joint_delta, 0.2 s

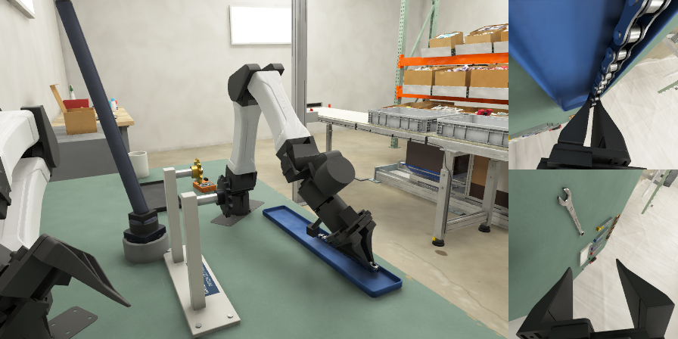R joints -42 -52 153 30 42 14, 278 -319 129, 87 20 -44, 16 74 65, 75. L joints 31 16 121 1 110 -19, 465 139 24, 72 -3 -69, 48 74 47, 8. Camera 592 -509 401, -49 83 -27, 87 50 -3

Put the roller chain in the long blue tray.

L502501500499504500497
